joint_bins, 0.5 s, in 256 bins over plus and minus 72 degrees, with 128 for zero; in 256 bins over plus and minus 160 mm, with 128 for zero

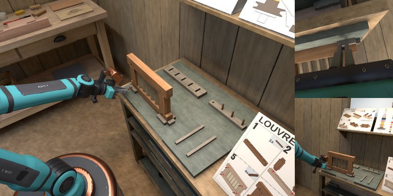R joints -23 -24 143 -70 20 82, 522 120 60, 82 0 -57, 0 100 0, 7. Base. Camera 246 -649 771, 33 64 -70, 84 -54 -9

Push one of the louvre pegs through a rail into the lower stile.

128 126 126 139 130 116 0 128 128 128
